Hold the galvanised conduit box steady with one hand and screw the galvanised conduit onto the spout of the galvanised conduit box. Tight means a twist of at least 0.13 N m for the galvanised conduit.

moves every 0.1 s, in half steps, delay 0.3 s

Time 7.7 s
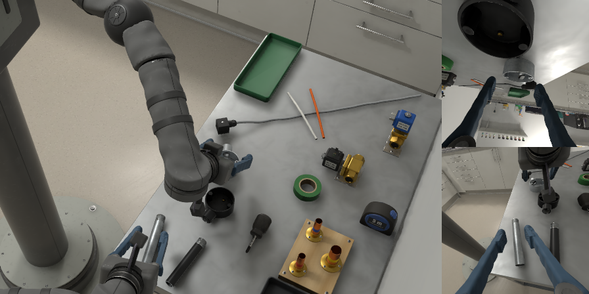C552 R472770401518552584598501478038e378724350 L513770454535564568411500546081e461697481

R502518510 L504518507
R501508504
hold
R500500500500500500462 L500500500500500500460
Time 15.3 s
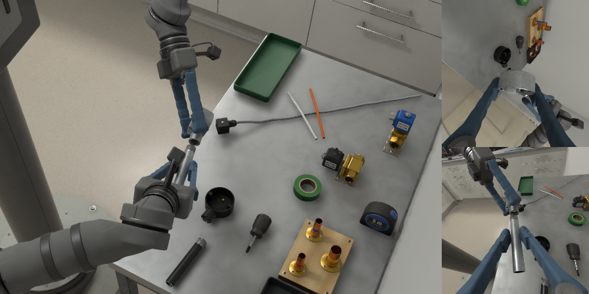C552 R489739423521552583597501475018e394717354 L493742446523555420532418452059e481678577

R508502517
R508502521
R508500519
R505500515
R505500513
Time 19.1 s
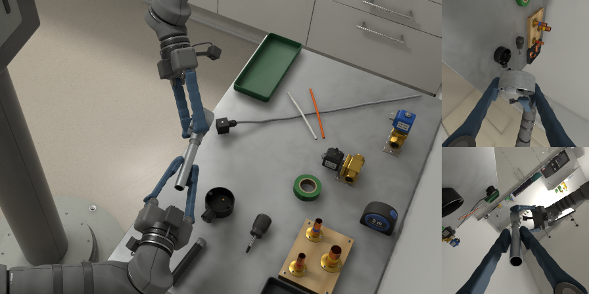C552 R489741426525500597427434519018e393718354 L494742446524556420532418452059e481678577

R498492500534498634513
R500494500526500597500
R500496498515500554500
R500498498506500521500
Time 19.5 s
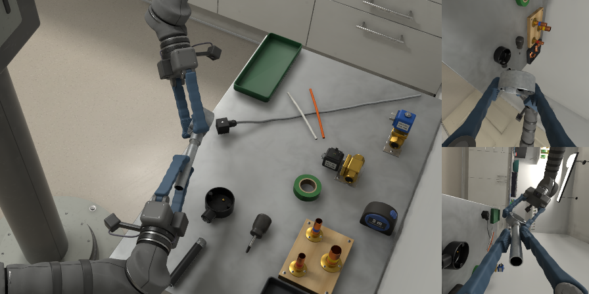C552 R488740427525500597505400499018e394712352 L494742446524556420532418452059e481678577

hold
hold
hold
hold
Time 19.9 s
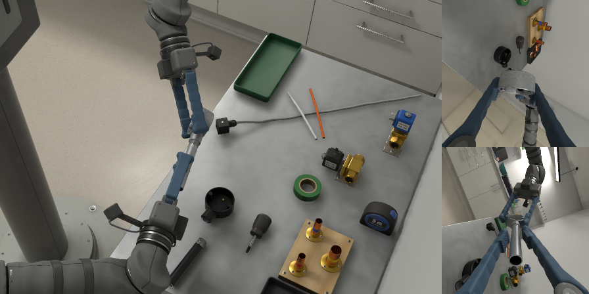C552 R488739426525500597520402494031e394710352 L493742446523556420532418452059e481678577

R500500502489500457500e500504502
R500500502478500415500
R502500500471500379500
R502502500468500368500
R502502500468500364500
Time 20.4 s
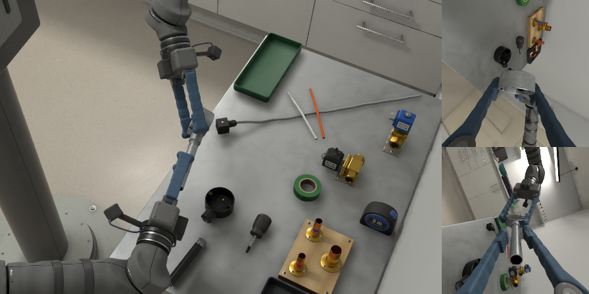C552 R488739426525500597503400499031e394711352 L494742446523556420532418452059e481678577

R500502500465500362500
R500500500465500362500
R500500500468500364500
R502500500468500364500
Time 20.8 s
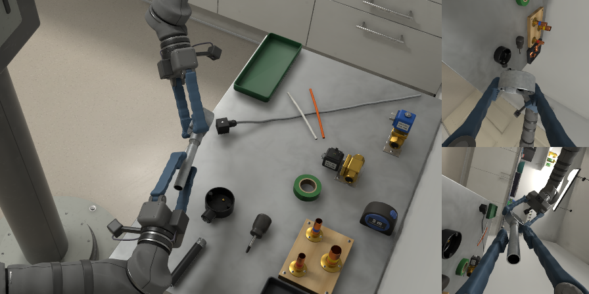C552 R489740426525500597442420515031e393717353 L494742446523556420532418452059e481678577

R502500500468502364500
R502500500468502364500
R502500500468502364500
R502500500468500364500
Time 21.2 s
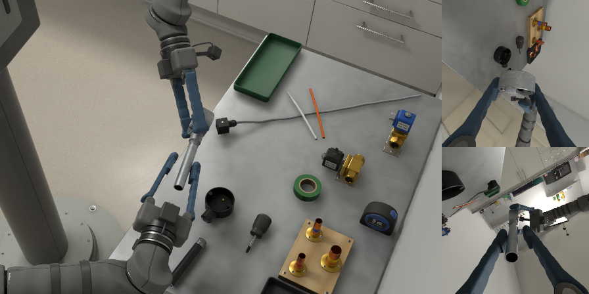C552 R489740426525500597404487524031e391722355 L494742446523556420532418452059e481678577

R502500500468500364500
R500500500466500364500
R502502500466502364500
R500502500468500364500e496522511
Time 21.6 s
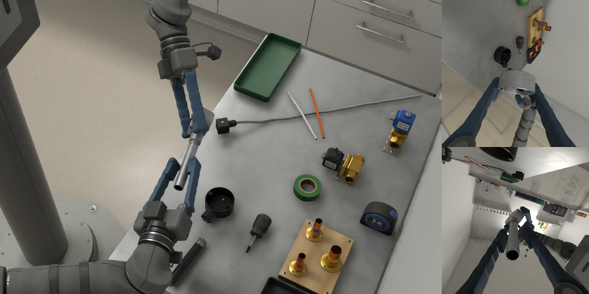C552 R489740426525500597423561520031e390728357 L494742446523556420532418452059e481678577

R502500500467500362500
R502500500467500362500
R502500500467500362500
R500502500468500364500
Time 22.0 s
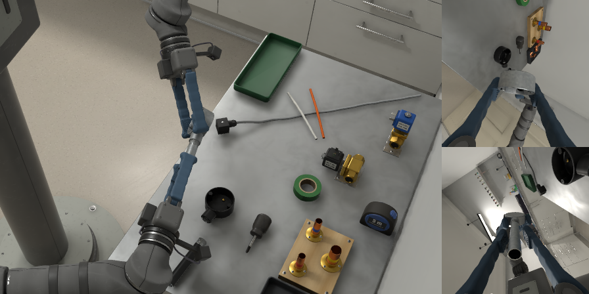C552 R489740426525500597488599503031e390732359 L494742446523556420532418452059e481678577

R502500500468500364500
R500500500468500364500
R502500500468502364500
R502502500468502364500
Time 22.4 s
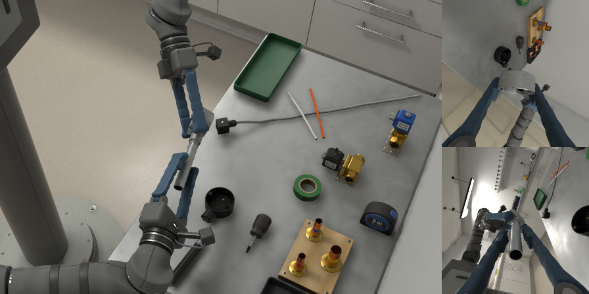C552 R490740426525500597560578485031e390736361 L494742446523556420532418452059e481678577

R502500500468500364500
R500500500466500364500
R502500500467500370500
R500500500476500405500
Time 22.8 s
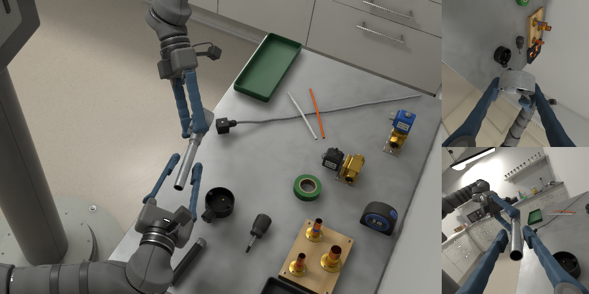C552 R490740426525500597596511475031e390740364 L494742446523556420532418452059e481678577

hold
hold
R500500500499500496469
hold
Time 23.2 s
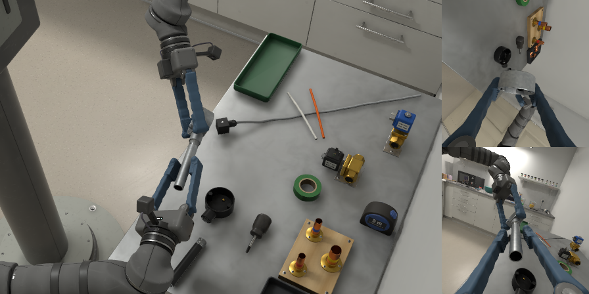C552 R490740426525500597580444479031e390742366 L494742446523556420532418452059e481678577

hold
hold
hold
hold
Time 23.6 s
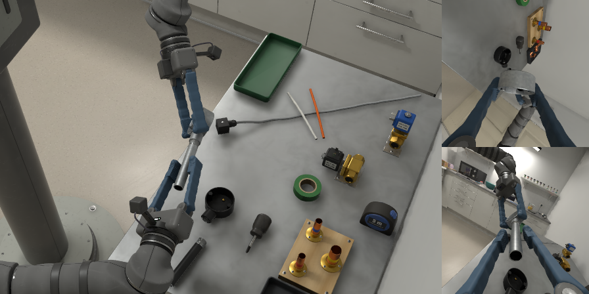C552 R490740426525500597579442479019e390742366 L493742446523556420532418452059e481678577

R500500500502500508500
R500500500511500545500
R500500500522500587500
R500500500529500623500
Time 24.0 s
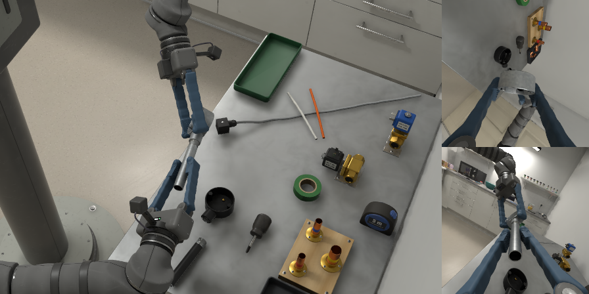C552 R490740426525500597580444479018e390742366 L494742446523556420532418452059e481678577

R500500500533500638500
R500500500534500644500
R498500500536500646500
R498500500536500646500
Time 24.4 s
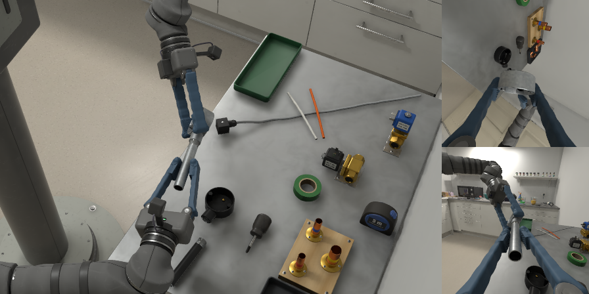C552 R490740426525500597597498475018e390740364 L494742446523556420532418452059e481678577

R498500500536500646500
R500500500534498644500
R500500502534498644500e507468482
R500500500534498644500e507466482
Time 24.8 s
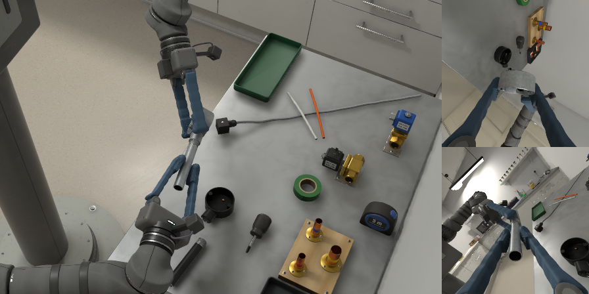C552 R490740426526499597566573483018e390737362 L493742446523556420532418452059e481677577

R500500500534500646500e504466481
R500500500534500646500e505468483
R500500500534500646500e505470485
R500500500534500644500e505468487
